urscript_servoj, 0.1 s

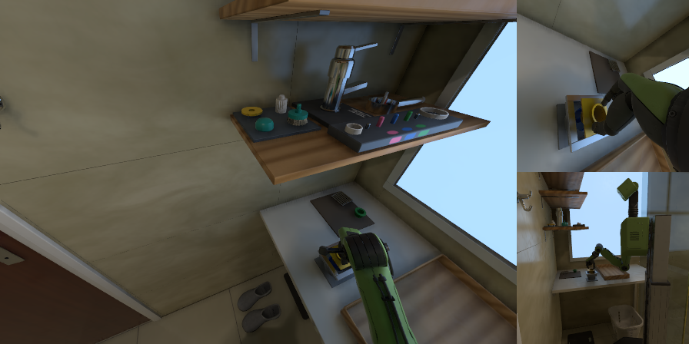R joints 0 22 135 -104 20, 412 -278 113, -7 -16 -98, 95 -31 -2, 26, tips 16 17 124, 15 72 125, 7 44 67, -10 41 60. Torso joints 734. Base. Camera 136 1 680, 78 1 -63, 1 -100 0
servoj([0.0035, 0.3769, 2.3561, -1.8155, 0.3560])
rq_move(187)
set_thumb([0.016, 0.017, 0.124])
set_index([0.015, 0.072, 0.125])
set_middle([0.007, 0.044, 0.067])
set_ring([-0.010, 0.041, 0.060])
set_torso([0.734])
set_base([0.000, 0.000, 0.0000])

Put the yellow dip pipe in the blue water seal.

servoj([-0.0378, 0.3764, 2.3319, -1.7436, 0.3619])
rq_move(228)
set_thumb([0.016, 0.023, 0.123])
set_index([0.016, 0.066, 0.124])
set_middle([0.007, 0.044, 0.068])
set_base([0.000, 0.000, -0.0001])
